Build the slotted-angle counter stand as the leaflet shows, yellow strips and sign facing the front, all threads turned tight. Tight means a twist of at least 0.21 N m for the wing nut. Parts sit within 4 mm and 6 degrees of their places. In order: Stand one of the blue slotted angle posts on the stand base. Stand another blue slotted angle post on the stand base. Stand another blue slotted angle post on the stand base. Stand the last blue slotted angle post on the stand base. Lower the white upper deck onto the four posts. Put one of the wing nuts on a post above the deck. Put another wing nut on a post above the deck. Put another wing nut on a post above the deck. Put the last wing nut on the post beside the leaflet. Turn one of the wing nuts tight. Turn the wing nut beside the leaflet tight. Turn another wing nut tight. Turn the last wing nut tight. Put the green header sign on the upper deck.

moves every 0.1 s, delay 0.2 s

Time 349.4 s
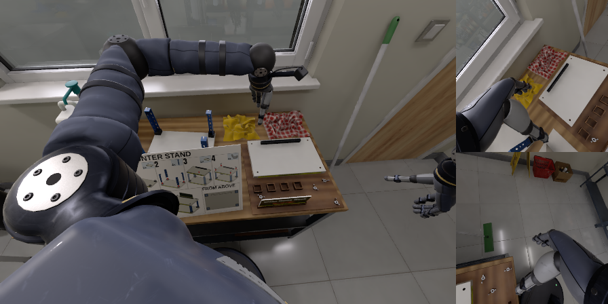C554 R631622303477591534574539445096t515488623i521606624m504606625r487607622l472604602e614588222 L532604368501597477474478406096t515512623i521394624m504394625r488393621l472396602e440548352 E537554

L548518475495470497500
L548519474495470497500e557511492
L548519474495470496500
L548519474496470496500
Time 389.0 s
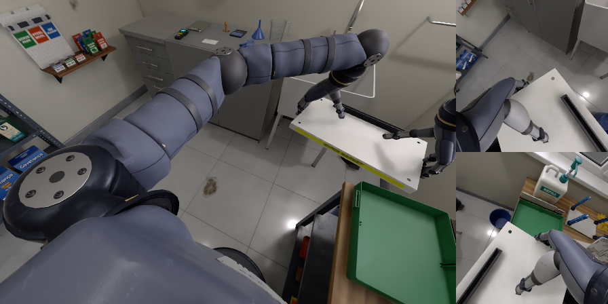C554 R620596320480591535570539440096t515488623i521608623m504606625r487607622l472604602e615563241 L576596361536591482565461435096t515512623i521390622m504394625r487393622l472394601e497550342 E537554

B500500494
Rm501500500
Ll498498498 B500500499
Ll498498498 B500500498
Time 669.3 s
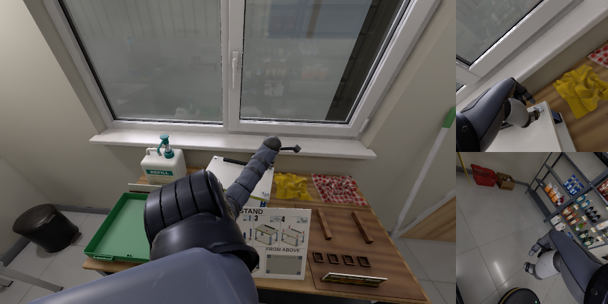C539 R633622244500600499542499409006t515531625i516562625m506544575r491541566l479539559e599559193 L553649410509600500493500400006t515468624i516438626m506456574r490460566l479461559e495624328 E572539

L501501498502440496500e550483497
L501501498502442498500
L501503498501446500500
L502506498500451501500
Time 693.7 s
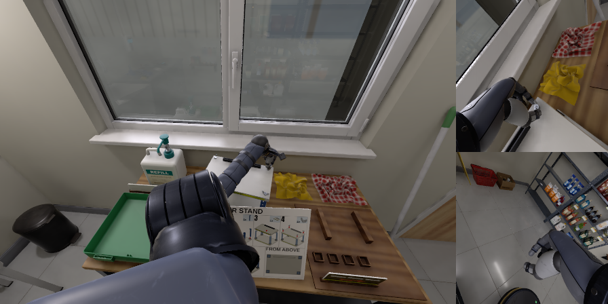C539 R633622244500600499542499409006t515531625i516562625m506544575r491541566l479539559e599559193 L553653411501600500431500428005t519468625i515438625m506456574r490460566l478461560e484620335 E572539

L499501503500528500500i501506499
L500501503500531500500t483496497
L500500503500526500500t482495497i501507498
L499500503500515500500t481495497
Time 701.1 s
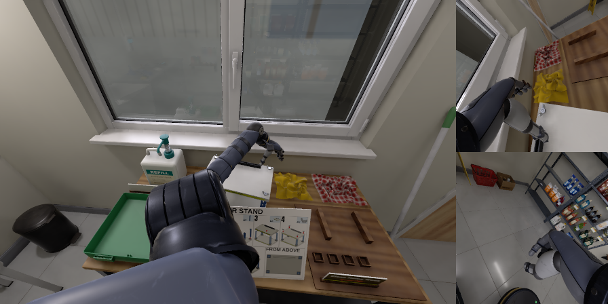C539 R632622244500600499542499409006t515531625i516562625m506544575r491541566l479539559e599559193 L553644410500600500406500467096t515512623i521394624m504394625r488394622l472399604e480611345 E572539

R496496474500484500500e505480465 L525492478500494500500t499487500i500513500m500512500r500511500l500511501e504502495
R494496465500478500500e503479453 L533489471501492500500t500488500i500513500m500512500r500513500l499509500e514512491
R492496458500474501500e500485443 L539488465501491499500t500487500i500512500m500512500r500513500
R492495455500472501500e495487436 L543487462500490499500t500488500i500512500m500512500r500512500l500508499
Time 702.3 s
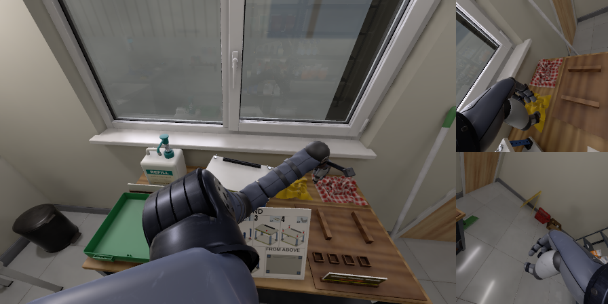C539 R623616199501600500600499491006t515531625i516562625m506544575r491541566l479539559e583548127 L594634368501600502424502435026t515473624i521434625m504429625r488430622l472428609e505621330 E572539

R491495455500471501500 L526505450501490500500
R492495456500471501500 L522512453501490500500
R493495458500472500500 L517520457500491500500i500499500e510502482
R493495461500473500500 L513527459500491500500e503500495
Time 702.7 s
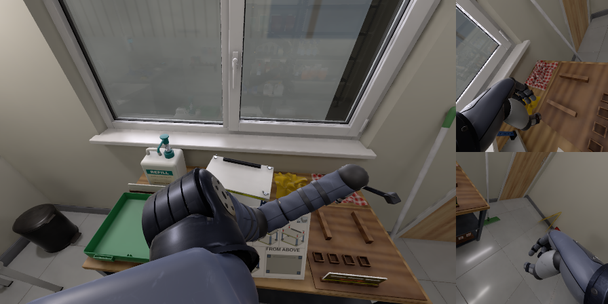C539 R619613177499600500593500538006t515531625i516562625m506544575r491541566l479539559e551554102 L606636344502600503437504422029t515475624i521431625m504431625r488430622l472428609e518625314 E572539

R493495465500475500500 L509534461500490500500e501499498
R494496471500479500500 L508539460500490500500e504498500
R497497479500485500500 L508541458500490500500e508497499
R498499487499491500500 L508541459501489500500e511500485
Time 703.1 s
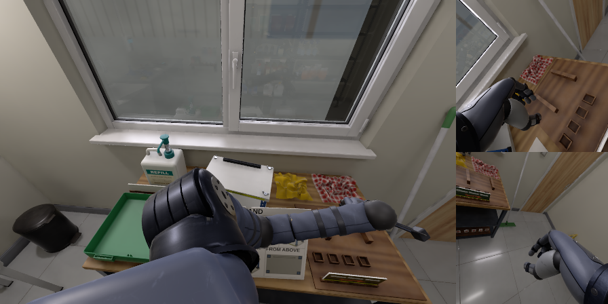C539 R616612163500600501576500565006t515531625i516562625m506544575r491541566l479539559e538559097 L611648328501600504447504415030t515475625i521431625m504431625r488430622l472428609e519625312 E572539

L508540459501489499500e513503470
L507538459500490499500
L506534463500492500500
L505528470500493500500
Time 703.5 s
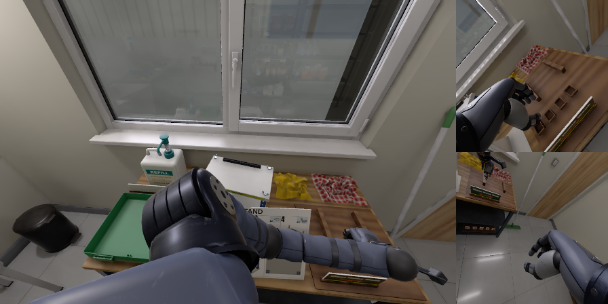C539 R615611159500600500568500573006t515531625i516562625m506544575r491541566l479539559e534560096 L614668308501600506463506407030t515475625i521431625m504431625r488430622l472428609e525625301 E572539

L503519480500495500500
L502511489500497500500e507496495
L501504496
L500501500
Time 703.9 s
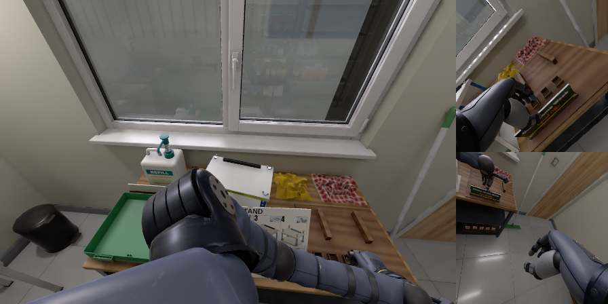C539 R615611159500600500568500573006t515531625i516562625m506544575r491541566l479539559e534560096 L615676299500600506470506405030t515476625i521431625m504431625r488430622l472428609e528624293 E572539

hold
hold
L500503500
L499508500
L499514501
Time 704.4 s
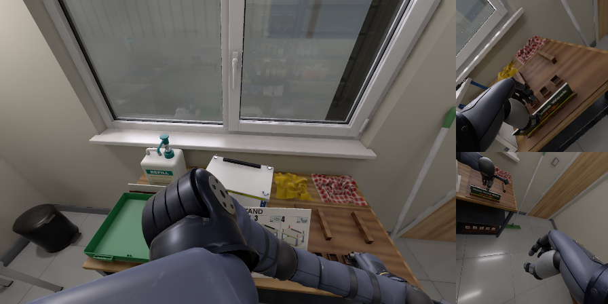C539 R615611159500600500568500573006t515531625i516562625m506544575r491541566l479539559e534560096 L615677298501600506471506405030t515475625i521431625m504431625r488430622l472428609e530624293 E572539

L499518500e501499502
L500518500499500499500e503497505
L500517501e503497502
L500512501e502498499
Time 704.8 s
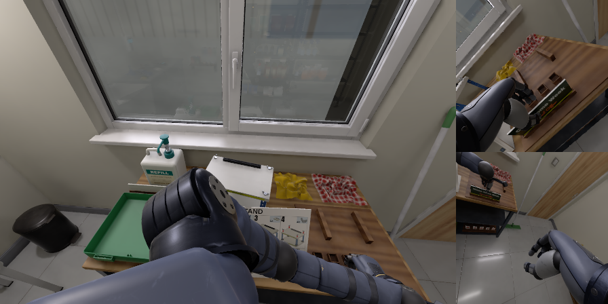C539 R615611159500600500568500573006t515531625i516562625m506544575r491541566l479539559e534560096 L615682298500600506471506405030t515475625i521431625m504431625r488430622l472428609e530623293 E572539

R500500500 L500507500
L500503500
hold
hold
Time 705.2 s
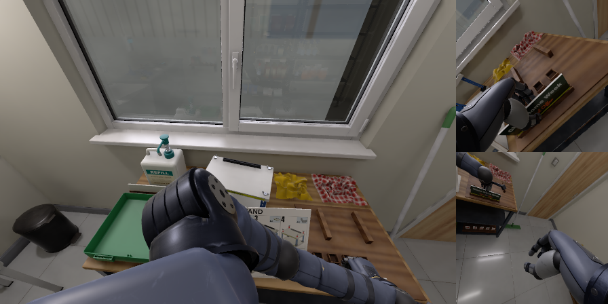C539 R615611159500600500568500573006t515531625i516562625m506544575r491541566l479539559e534560096 L615688299501600505471505404030t515475625i521431625m504431625r488430622l472428609e531623293 E572539

Lt500495500i500504500m500503500r500504500l500504500
Li500505500m500504500r500505500l500505500
Lt500495500m500504500r500505500l500505500
Lt500495500i500505500m500504500r500505500l500505500
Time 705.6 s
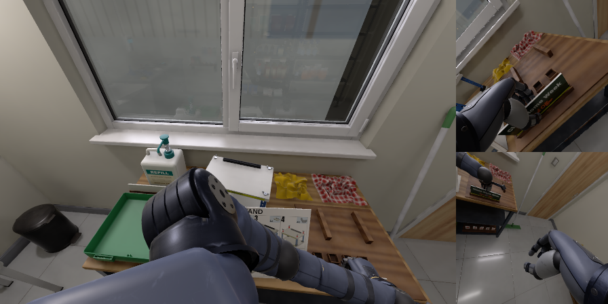C539 R615611159500600500568500573006t515531625i516562625m506544575r491541566l479539559e534560096 L615688299501600505471505405024t515472625i521434625m504433625r488433622l472431609e531623293 E572539

Lt500496500i500505500m500504500r500505500l500505500
Lt500495500i500505500m500504500r500505500l500506500
Lt500495500i500505500m500504500r500505500l500506500
Lt500495500i500505500m500504500r500505500l500506500
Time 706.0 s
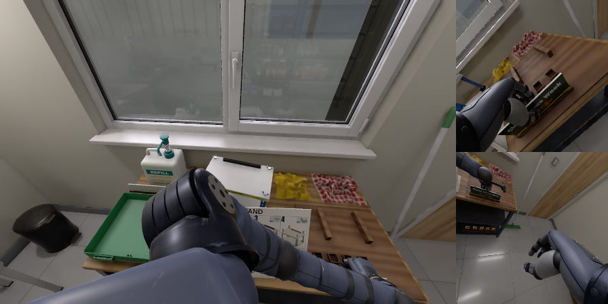C539 R615611159500600500568500573006t515531625i516562625m506544575r491541566l479539559e534560096 L615688299501600505471505405015t515468625i521439625m504437625r488438622l472436609e531623293 E572539

Lt500495500i500505500m500504500r500505500l500506500
Lt500495500i500506500m500505500r500505500l500506500
Lt499495500i500506500m500505500r500505500
Lt499500499i500501499m500505500r500504500
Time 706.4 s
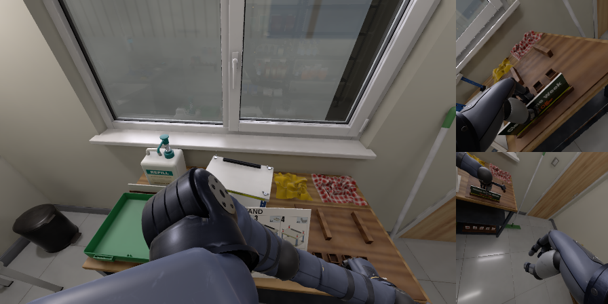C539 R615611159500600500568500573006t515531625i516562625m506544575r491541566l479539559e534560096 L615688299501600505471505404005t516463625i521444626m504442625r487444622l472443610e531623293 E572539

Li500500499m500505500
Lt500490497i500507498m500500499r500505500l501504500
Lt502478493i499513496m500502498r500504500
Lt504469487i498519493m501505497
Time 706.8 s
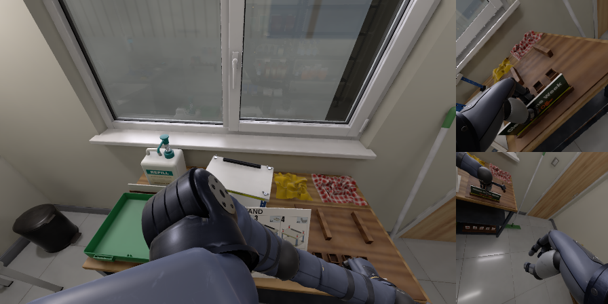C539 R615611159500600500568500573006t515531625i516562625m506544575r491541566l479539559e534560096 L615688299501600505471505404002t515463625i521445626m504448625r487449622l472447609e531623293 E572539

Lt504467484i498521491m501507496r501505497
Lt504469485r502507497
Li503521491
Lt503469485r501505497
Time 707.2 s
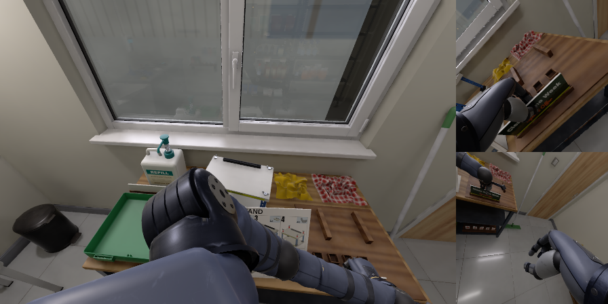C539 R615611159500600500568500573006t515531625i516562625m506544575r491541566l479539559e534560096 L615688299501600505471505405000t515459624i518446626m505447624r487451622l473450610e531623293 E572539

Lt502469485m500506497r501505497
L500499500
L500496500
L500492500
L499485502
L499477505
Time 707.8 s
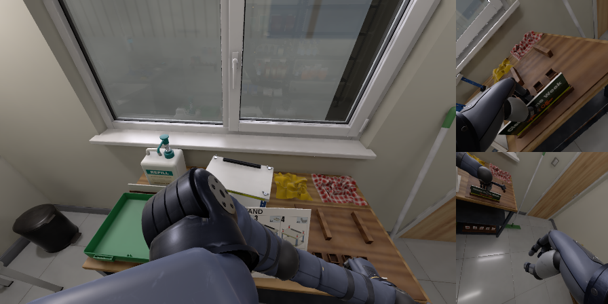C539 R615611159500600500568500573006t515531625i516562625m506544575r491541566l479539559e534560096 L615688299501600505471505405000t517459625i520446627m505447624r488451622l473450609e531623293 E572539

L498470513
L496465521500501501500
L494462532
L494461539500502501500t500470485e493495533
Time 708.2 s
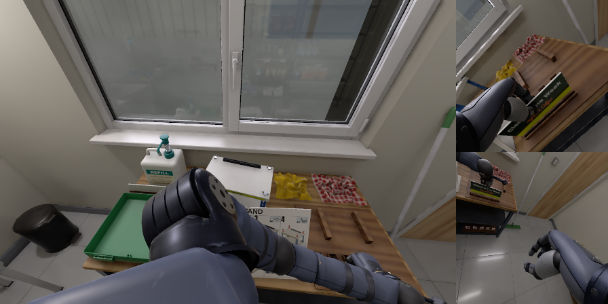C539 R615611159500600500568500573006t515531625i516562625m506544575r491541566l479539559e534560096 L615678301501600505471505405000t517459625i520445627m505447624r488451622l473450609e529623297 E572539

L493461543500502501500
L493460544500502502500
L493460544500502502500
L493460544500502501500
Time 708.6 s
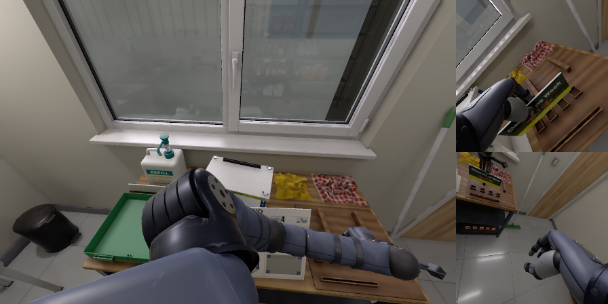C539 R615611159500600500568500573006t515531625i516562625m506544575r491541566l479539559e534560096 L612660319500600505468505405000t517459625i520446627m505448624r488451622l473450609e525621313 E572539

L493460544500502501500
L493460544m500505498
L492461545501501501500e497482529
L491463545501502501500e496481529
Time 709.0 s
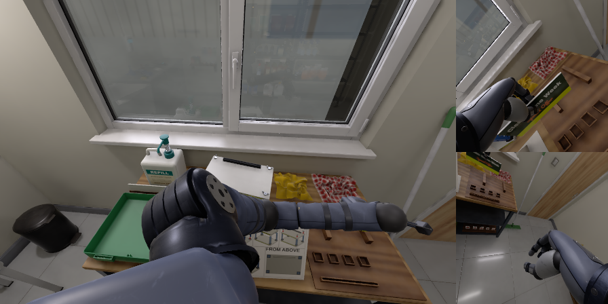C539 R615611159500600500568500573006t515531625i516562625m506544575r491541566l479539559e534560096 L610645336498600505465504406000t517459625i520445627m505448624r488451622l473450609e524617322 E572539

L487469545500502501500e491483527
L481476544500502501500
L473485545500502501500
L467493546500502501500
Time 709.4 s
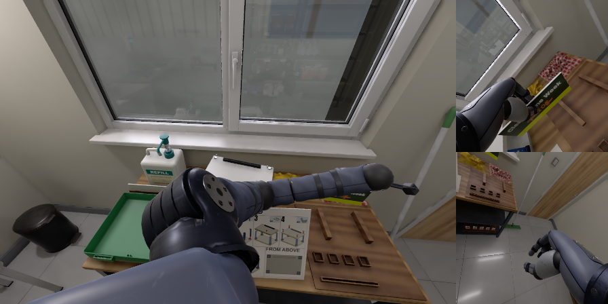C539 R615611159500600500568500573006t515531625i516562625m506544575r491541566l479539559e534560096 L605629355497600506463504407000t517459625i520445627m505447624r488451622l473450609e521610334 E572539

L463497546500502501500
L462499546
L462500546500501501500
L461500545501502502500e462488518
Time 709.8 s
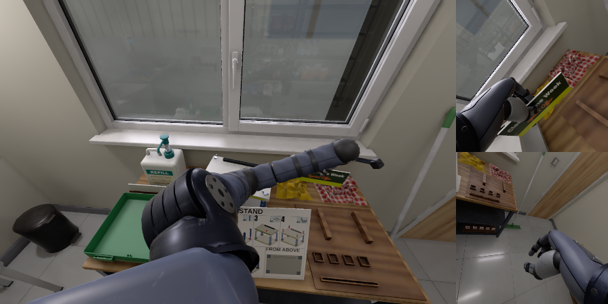C539 R615611159500600500568500573006t515531625i516562625m506544575r491541566l479539559e534560096 L593625375496600506460504408000t517459625i520445627m505447624r488451622l473450609e509606344 E572539

L459500541e459486517
L455499537500502501500t499470485e457487513
L451499531500502501500e454488509
L448500526
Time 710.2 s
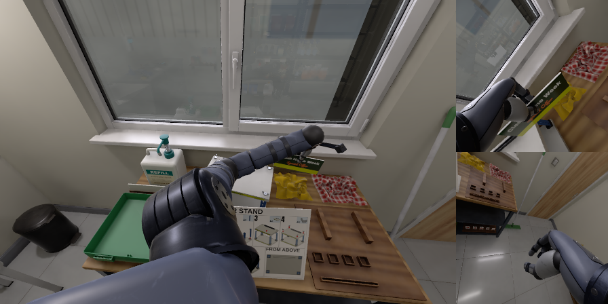C539 R615611159500600500568500573006t515531625i516562625m506544575r491541566l479539559e534560096 L573625396494600507458503409000t517459625i520445627m505447624r488451622l473450609e488601353 E572539

L446500522500501501500
L444499520500502501500
L444499520500502502500
L444501520500502502500
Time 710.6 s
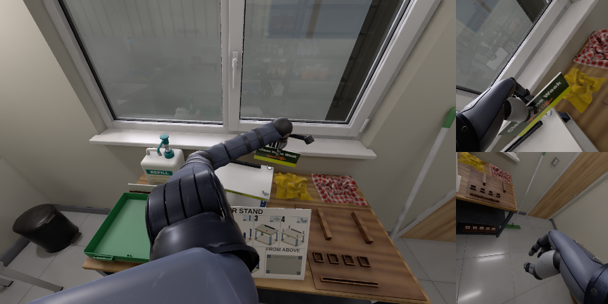C539 R615611159500600500568500573006t515531625i516562625m506544575r491541566l479539559e534560096 L551625407493600507455503411000t516459625i520445627m505447624r488451622l473450609e467595354 E572539

L447502520
L451503519501501501500
L461505515
L472507510500501501500
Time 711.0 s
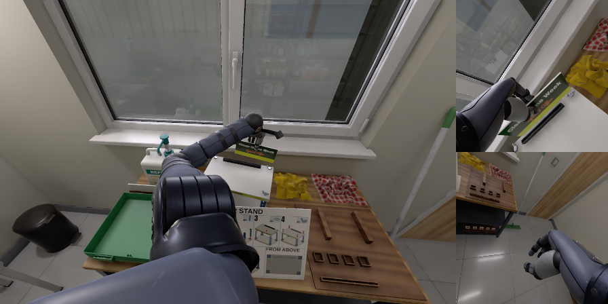C539 R615611159500600500568500573006t515531625i516562625m506544575r491541566l479539559e534560096 L531625415492599507453502412000t516459625i520445627m505447624r488451622l473450609e455596350 E572539

L485507505
L494506502500500501500
L499504501t498470485i499522490m500504498r501506497
hold
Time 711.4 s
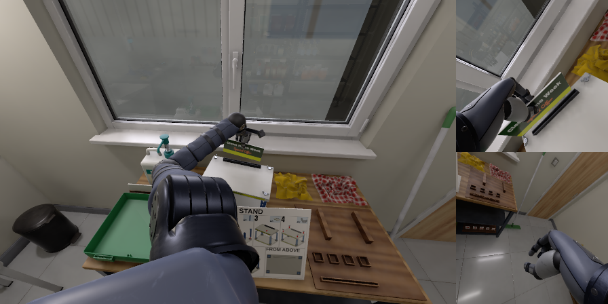C539 R615611159500600500568500573006t515531625i516562625m506544575r491541566l479539559e534560096 L518628420491599507451502413000t516459625i520445627m505447624r488451622l473450609e450599345 E572539

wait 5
L500499500
hold
hold
hold
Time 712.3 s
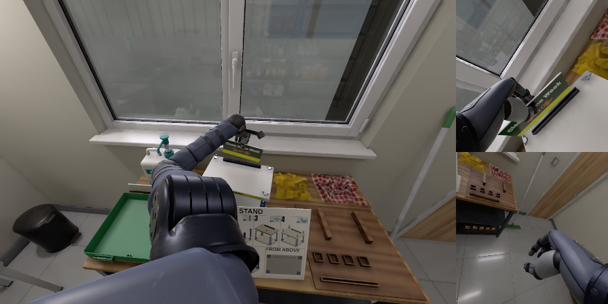C539 R615611159500600500568500573006t515531625i516562625m506544575r491541566l479539559e534560096 L518629420491599508452502413000t516459625i520445627m504447624r488451622l473450609e450599345 E572539

L500503499501501500500
L500507498
L499511498501501500500
L499511499501501500500
L500510499t498471486
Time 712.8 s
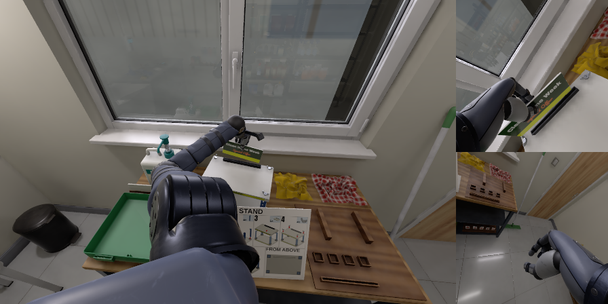C539 R615611159500600500568500573006t515531625i516562625m506544575r491541566l479539559e534560096 L518630420491599509451503413000t516459625i520445627m504447624r488451622l473450609e449600345 E572539

L500508500501500500500
L501505502
L501502502
hold
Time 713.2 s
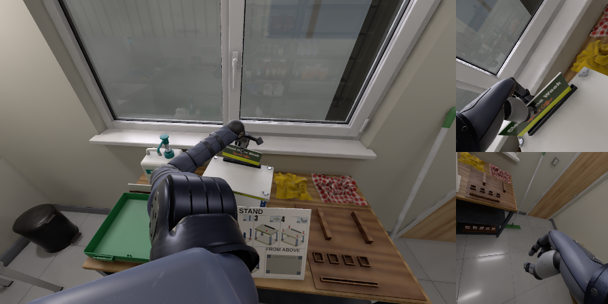C539 R615611159500600500568500573006t515531625i516562625m506544575r491541566l479539559e534560096 L517635420491599510450504413000t516459625i520446627m504447624r488451622l473450609e449601343 E572539

L499500498
L499501497
L499502496
L501502498
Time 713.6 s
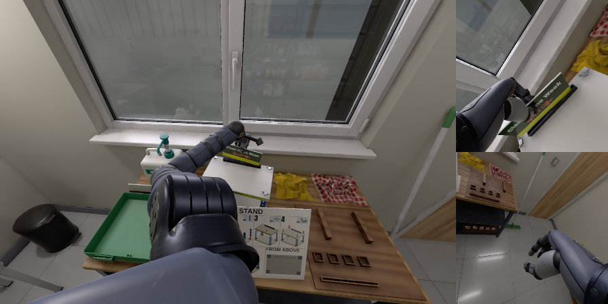C539 R615611159500600500568500573006t515531625i516562625m506544575r491541566l479539559e534560096 L517635420491599510450504413000t516459625i520446627m504447624r488451622l473450609e449602343 E572539

L502503500499500499500
L504504501499500497500
L504505500499500496500t497471486m500503499
L501507500498500494500
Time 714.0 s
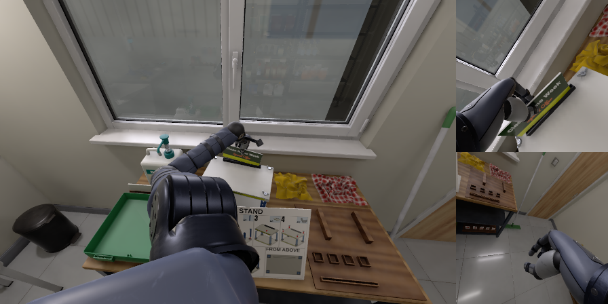C539 R615611159500600500568500573006t515531625i516562625m506544575r491541566l479539559e534560096 L518636419492599510450505413000t516459625i520445627m504447624r488452622l473450609e449602342 E572539

L498508501498500493500
L497508501498500495500
L498508500499500497500
L499507500
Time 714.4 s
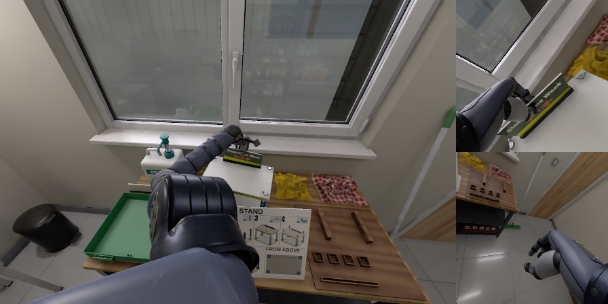C539 R615611159500600500568500573006t515531625i516562625m506544575r491541566l479539559e535560096 L519639420501600507451506413000t515459625i520446627m504447625r488451622l473450609e449605340 E572539

L499506500500500499500
hold
hold
hold
